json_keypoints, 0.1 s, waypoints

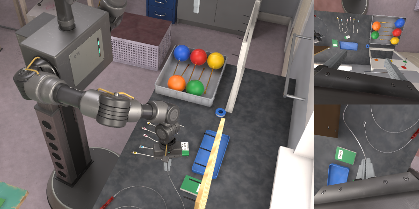R 587 -139 964, 10 -13 -99, -81 -59 0, 1. L 479 350 1442, 0 0 -100, 0 100 0, 110. Base. Camera 946 -923 2234, -32 61 -72, 88 48 1
{"right": {"points": [575.8, -122.8, 1082.0, 596.0, -132.3, 963.6, 578.5, -144.9, 963.6]}, "left": {"points": [478.7, 349.5, 1561.7, 478.7, 414.6, 1441.7, 478.6, 284.6, 1441.6]}, "base": [0.0, 0.0, 0.000]}

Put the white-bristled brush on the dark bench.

{"right": {"points": [557.8, -105.1, 1014.2, 574.9, -112.3, 895.2, 558.0, -123.3, 895.2]}, "left": {"points": [478.5, 348.9, 1560.7, 478.5, 414.0, 1440.8, 478.5, 284.0, 1440.7]}, "base": [0.2, 0.0, 0.001]}
